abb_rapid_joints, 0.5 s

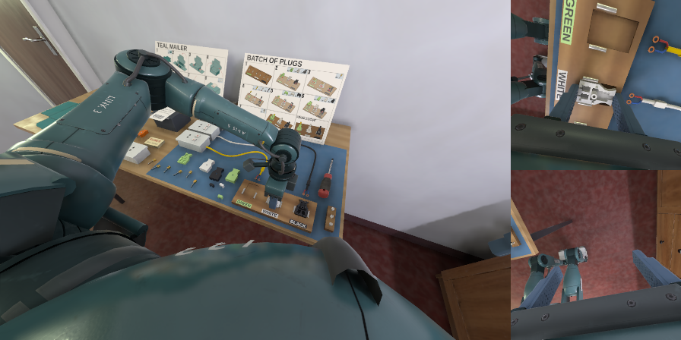R joints -6 111 12 126 110 -83 38, 329 -350 201, 0 0 -100, 0 -100 0, 110. L joints 95 27 -114 110 -93 69 -7, 390 83 27, 0 1 -100, 100 1 0, 53. Torso joints 355. Base. Head 23 49. Camera 102 30 480, 61 26 -75, 39 -92 0
T_ROB_R: MoveAbsJ [-5.7,110.8,11.9,125.7,110.2,-82.6,37.5], vmax, fine, tool0;
T_ROB_R: g_MoveTo 110.0;
T_ROB_L: MoveAbsJ [95.4,26.9,-114.1,110.1,-93.4,68.8,-6.7], vmax, fine, tool0;
T_ROB_L: g_MoveTo 53.4;
Set_torso [354.7];
Set_base [0.0,0.0,0.0];
Set_head [22.9,48.6];

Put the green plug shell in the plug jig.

T_ROB_R: MoveAbsJ [-5.7,110.7,11.8,125.7,110.1,-82.6,37.6], vmax, fine, tool0;
T_ROB_L: MoveAbsJ [95.7,27.1,-113.8,110.3,-93.0,69.1,-6.9], vmax, fine, tool0;
T_ROB_L: g_MoveTo 68.6;
Set_base [0.0,0.1,0.0];
Set_head [22.8,48.6];
